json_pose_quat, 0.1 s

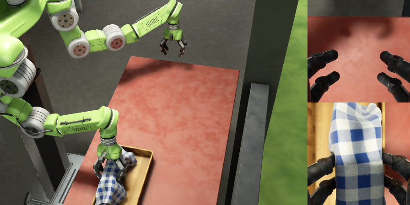R 412 -257 880, 7 -34 -94, -100 -5 -6, 53, tips 18 -33 146, 18 36 146, -18 37 146, -18 -32 146. L 475 508 910, 0 0 -100, 100 0 0, 60, tips 18 38 147, 18 -38 147, -18 -37 147, -18 38 147. Base. Camera 885 -1092 2241, -22 66 -72, 96 27 -4
{"right": {"position": [0.412, -0.257, 0.880], "rotation": [0.098, 0.710, -0.682, 0.146], "gripper": 0.053, "thumb": [0.018, -0.033, 0.146], "index": [0.018, 0.036, 0.146], "middle": [-0.018, 0.037, 0.146], "ring": [-0.018, -0.032, 0.146]}, "left": {"position": [0.475, 0.508, 0.910], "rotation": [0.001, 0.706, 0.708, 0.000], "gripper": 0.060, "thumb": [0.018, 0.038, 0.147], "index": [0.018, -0.038, 0.147], "middle": [-0.018, -0.037, 0.147], "ring": [-0.018, 0.038, 0.147]}, "base": [0.000, 0.000, 0.000]}

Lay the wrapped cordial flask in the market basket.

{"right": {"position": [0.428, -0.256, 0.858], "rotation": [0.106, 0.709, -0.683, 0.139], "gripper": 0.039, "thumb": [0.018, -0.006, 0.138], "index": [0.018, -0.003, 0.133], "middle": [-0.018, -0.002, 0.133], "ring": [-0.018, 0.006, 0.131]}, "left": {"gripper": 0.061, "middle": [-0.018, -0.038, 0.147]}}
